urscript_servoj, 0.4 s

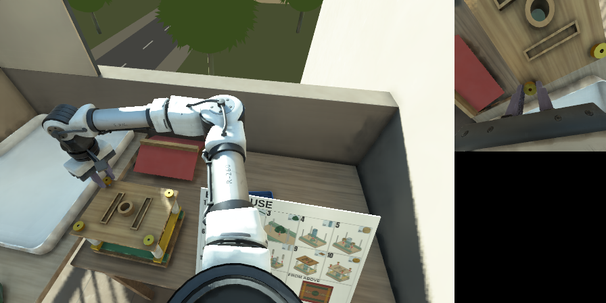R joints -2 95 -94 95 -85 86 -152, 592 408 185, 0 1 -100, -93 37 0, 25. Torso joints 661. Base. Camera 250 7 712, 68 6 -73, 9 -100 0
servoj([-0.0286, 1.6595, -1.6329, 1.6611, -1.4910, 1.4942, -2.6503])
rq_move(198)
set_torso([0.661])
set_base([0.000, 0.000, 0.0000])

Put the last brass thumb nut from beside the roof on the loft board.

servoj([-0.0284, 1.6524, -1.6412, 1.6626, -1.5003, 1.4864, -2.6495])
rq_move(219)
set_base([0.000, 0.000, 0.0001])
